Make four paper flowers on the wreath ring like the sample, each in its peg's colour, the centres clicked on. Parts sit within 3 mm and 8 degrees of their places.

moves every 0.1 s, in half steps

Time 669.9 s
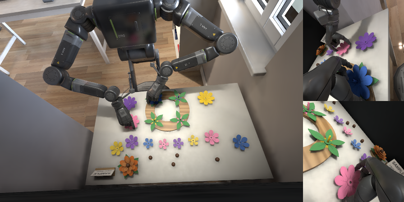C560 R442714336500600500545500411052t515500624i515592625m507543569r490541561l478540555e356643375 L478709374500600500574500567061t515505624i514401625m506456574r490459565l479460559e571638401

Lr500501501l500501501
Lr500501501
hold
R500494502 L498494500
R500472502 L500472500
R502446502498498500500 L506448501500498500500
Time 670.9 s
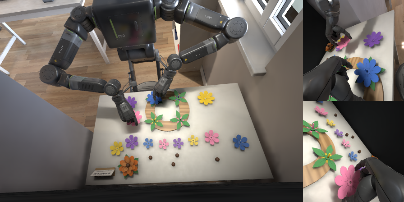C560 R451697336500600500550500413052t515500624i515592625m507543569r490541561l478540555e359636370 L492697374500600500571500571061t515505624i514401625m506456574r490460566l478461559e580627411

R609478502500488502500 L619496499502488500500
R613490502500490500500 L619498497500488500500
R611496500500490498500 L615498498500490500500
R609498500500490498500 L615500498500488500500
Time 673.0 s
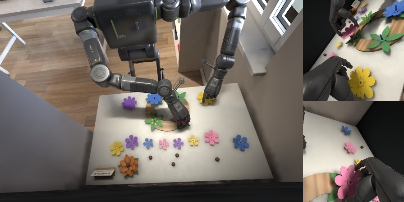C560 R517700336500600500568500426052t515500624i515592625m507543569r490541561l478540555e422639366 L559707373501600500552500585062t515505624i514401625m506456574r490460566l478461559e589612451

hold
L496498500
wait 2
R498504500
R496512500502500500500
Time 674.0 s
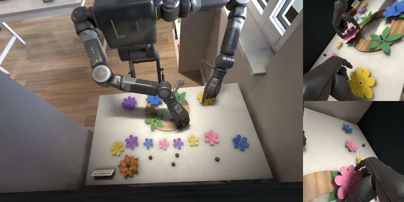C560 R516705336500600501567501426052t515500624i515592625m507543569r490541561l478540555e422641367 L558708373501600500552500585062t515505624i514401625m506456574r490460566l478461559e589612451

R498526502
R498518502t499505501m500500499
hold
R498502500
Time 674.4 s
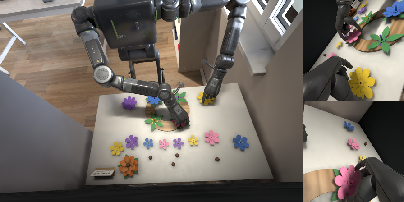C560 R516709336500600501567501426052t515500625i515592625m507543568r490541561l478540555e423643368 L558708373501600500552500585062t515505624i514401625m506456574r490460566l478461559e589612451

hold
R498498500
hold
Rt500502500i500498500
Rt501500500i500499500
Rt500499500i500501500
Rt500498500i500502500
Rt500498500i500503500
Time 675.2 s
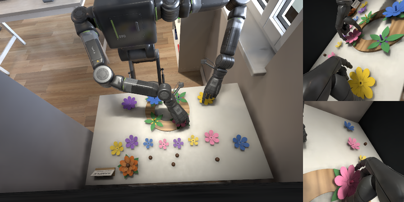C560 R516709336500600501567501426055t515498625i515593625m507543568r490541561l478540555e423643368 L558707373501600500552500585062t515505624i514401625m506456574r490460566l478461559e589612451

Rt500497500i500503500
Rt500497500i500505500m500500501r500500501l500500501
Rt500498500m500500503r500500502l500500502
Rm500500505l501499503
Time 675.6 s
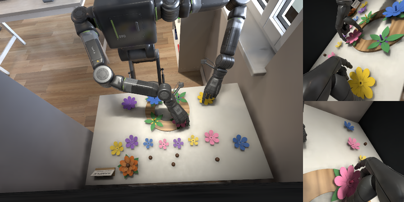C560 R516709336500600501567501426061t515495625i515599625m507543569r490541562l478540556e423643368 L558707373501600500552500585062t515505624i514401625m506456574r490460566l478461559e589612451

Rr500500502
Rm500500503r500500502l501499502
Rr500500502
Rm500500501l500500501
Rr500499501
Rr500499501
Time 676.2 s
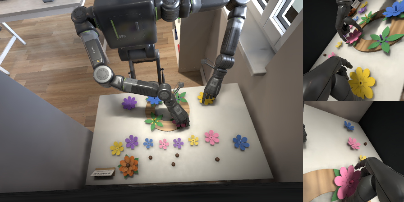C560 R516709336500600501567501426061t515495625i515599625m507543574r490540565l479539559e423643368 L558707373501600500552500585062t515505624i514401625m506456574r490460566l478461559e589612451

R498494500
R498472500
R492448503500498500500
R469436512500492500500
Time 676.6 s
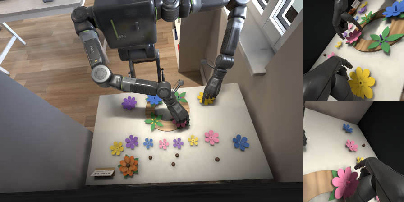C560 R516703336500600501568500427061t515495625i515599625m507543574r490540566l479539559e422640367 L559708373500600500552500585062t515505624i514401625m506456574r490460566l478461559e589612451

R441442526500486500500
R412462535500484500500e400488474
R397482543500484500500
R391496546500482500500
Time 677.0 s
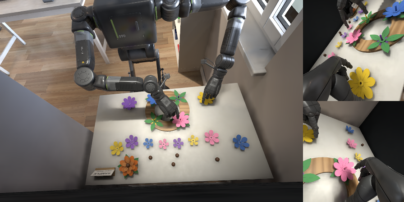C560 R499696343500600500575500434061t515495625i515599625m507543574r490540566l479539559e404637362 L558707373501600500552500585062t515505624i514401625m506456574r490460566l478461559e589612451

R391500546500482500500
R391502546502482502500
R391500546502482502500
R391500546502482502500
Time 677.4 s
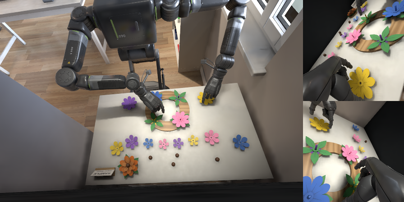C560 R479696352500600500583500444061t515495625i515599625m507543574r490540566l479539559e383636362 L558708373501600500552500585062t515505624i514401625m506456574r490460566l478461559e589612451

R391500546500482500500
R391500546500482500500
R391500546500484500500
R391500546502484502500
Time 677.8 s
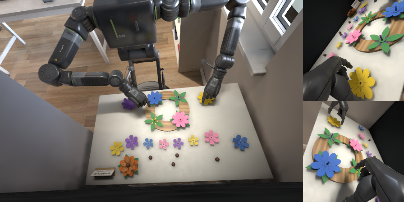C560 R458696361500600499588499453061t515495625i515599625m507543574r490540566l479539559e361633368 L558707373501600500552500585062t515505624i514401625m506456574r490460566l478461559e589612451

R395504545502482502500
R399516543502482500500
R406534538500484500500
R431552529500486500500
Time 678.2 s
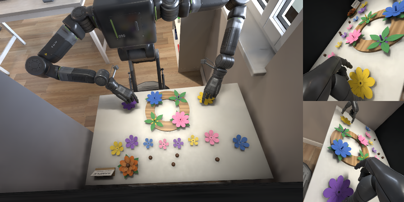C560 R439701369500600499593500463061t515495625i515599625m507543574r490540566l479539559e343629379 L558707373501600500552500585062t515505624i514401625m506456574r490460566l478461559e589612451

R460556515500488500500
R485540506502492500500
hold
hold
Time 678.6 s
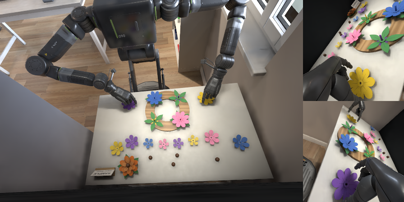C560 R436707370500600500595500468061t515495625i515599625m507543574r490540566l479539559e340631383 L558707373501600500552500585062t515505624i514401625m506456574r490460566l478461559e589612451

hold
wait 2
R498500498
R498500496
hold
